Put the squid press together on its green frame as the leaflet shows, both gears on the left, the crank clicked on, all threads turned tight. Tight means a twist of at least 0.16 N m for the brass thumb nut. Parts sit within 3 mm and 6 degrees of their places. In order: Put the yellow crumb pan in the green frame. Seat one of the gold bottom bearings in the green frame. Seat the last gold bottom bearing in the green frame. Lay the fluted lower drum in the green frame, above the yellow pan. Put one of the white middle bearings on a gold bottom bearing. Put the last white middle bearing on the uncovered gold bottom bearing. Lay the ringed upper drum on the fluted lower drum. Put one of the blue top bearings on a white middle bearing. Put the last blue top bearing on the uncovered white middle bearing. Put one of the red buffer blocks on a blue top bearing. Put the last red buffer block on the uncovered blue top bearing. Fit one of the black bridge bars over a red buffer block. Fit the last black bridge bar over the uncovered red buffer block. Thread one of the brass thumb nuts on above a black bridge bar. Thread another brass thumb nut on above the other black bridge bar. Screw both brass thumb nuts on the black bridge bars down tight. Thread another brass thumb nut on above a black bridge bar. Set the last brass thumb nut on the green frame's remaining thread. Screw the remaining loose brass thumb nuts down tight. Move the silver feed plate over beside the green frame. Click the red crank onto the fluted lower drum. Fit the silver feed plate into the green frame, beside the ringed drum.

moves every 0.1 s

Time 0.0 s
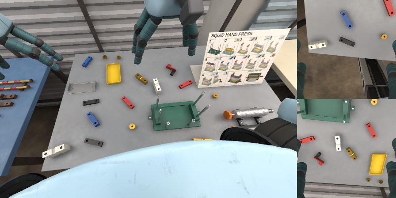C562 R509546309500600500402500480112t519434631i519566631m481566631r481434631e584505298 L424554303500600500598500521112t519566631i519434631m481434631r481566631e384513240

R501500499 L501499499
B499500497
B498501489
B496503478
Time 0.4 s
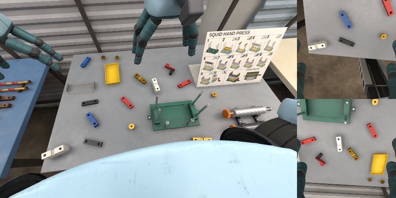C562 R509546309500600500402500480112t519434631i519566631m481566631r481434631e583505298 L424554303500600500598500521112t519566631i519434631m481434631r481566631e385513239

B494505467
R501499498 B492506456
B490507447
B489509440
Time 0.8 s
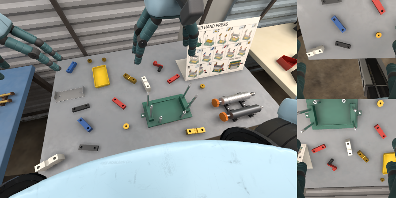C562 R509546309500600500402500480112t519434631i519566631m481566631r481434631e582505300 L424554303500600500598500521112t519566631i519434631m481434631r481566631e384513238

B488510434
L500500499 B487510428
B486511425
B486511423
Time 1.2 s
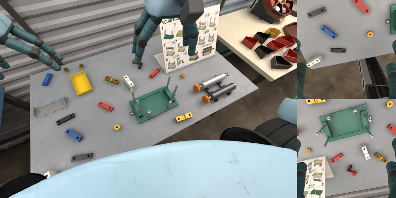C562 R509546309500600500402500480112t519434631i519566631m481566631r481434631e582505301 L424554303500600500598500521112t519566631i519434631m481434631r481566631e384513237

B486511423
B486511425
B487510428
B488510433
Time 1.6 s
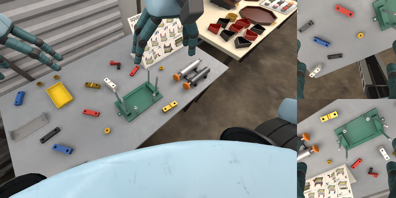C562 R509546309500600500402500480112t519434631i519566631m481566631r481434631e582505301 L424554304500600500598500521112t519566631i519434631m481434631r481566631e384513238

B489509439
B490507447
B492506456
B494505466
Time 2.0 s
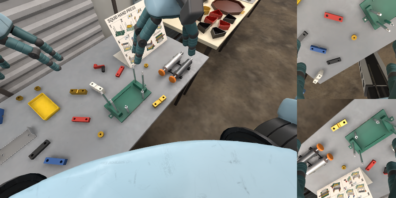C562 R509546309500600500402500480112t519434631i519566631m481566631r481434631e583505299 L424554304500600500598500521112t519566631i519434631m481434631r481566631e384513239

B496503476
B497501488
hold
hold
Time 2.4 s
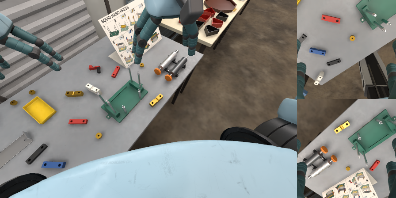C562 R509546309500600500402500480112t519434631i519566631m481566631r481434631e584505298 L424554304500600500598500521112t519566631i519434631m481434631r481566631e384513240

hold
hold
R502514501501508501500 L491509500500498500500
R504530503502519502500t500501500i500499500m500499500r500501500 L479521501500496500500t500499501i500502501m500502501r500498501
R506550507502535504500 L464535503500492500500t500499500i500501500m500501500r500499500
